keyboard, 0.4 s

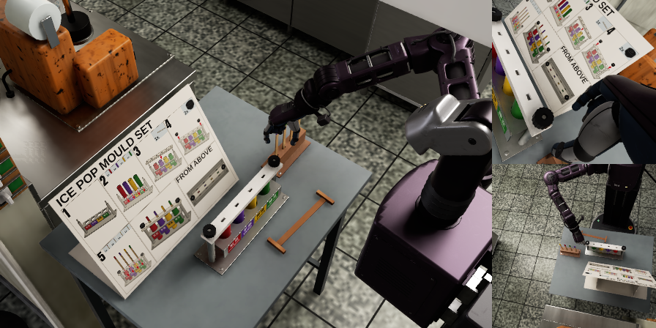R 92 1025 847, -2 99 -13, -100 0 9, 32, tips 13 9 105, 13 71 105, 6 37 62, -8 34 56, -18 32 50. Base. Camera 1220, 0 80 60, 100 -1 0

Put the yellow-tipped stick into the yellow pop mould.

> d23 r23 w46 k12 e10 j2 x17 thumb 1 6 -1 index 1 -9 -1 little 0 0 -1
